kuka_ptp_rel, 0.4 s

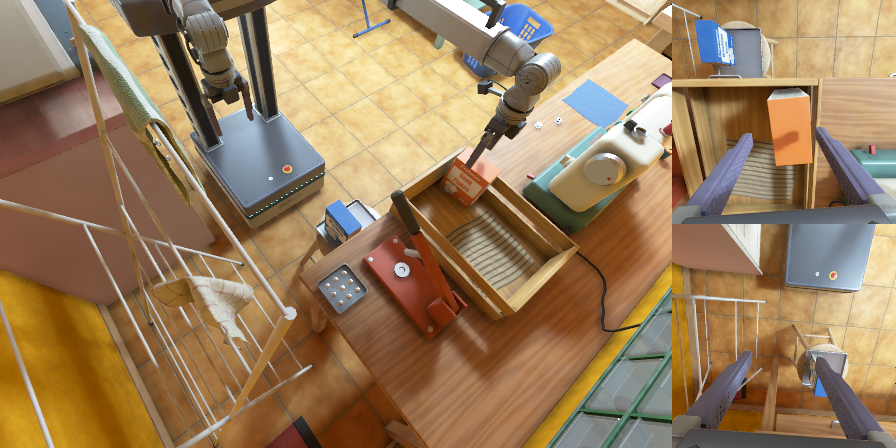R joints 8 2 9 0 -90 -8, 458 -227 968, 0 0 -100, 0 100 0, 80. L joints 4 225 225 0 -89 0, 900 231 968, 1 -1 -100, -8 100 -1, 80. Torso joints 717. Camera 1064 -424 1613, -31 32 -89, 61 79 6

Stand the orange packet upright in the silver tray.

L: PTP_REL {A1 0.50, A2 3.4, A3 3.5, A4 0.04, A5 -0.16, A6 -0.42}
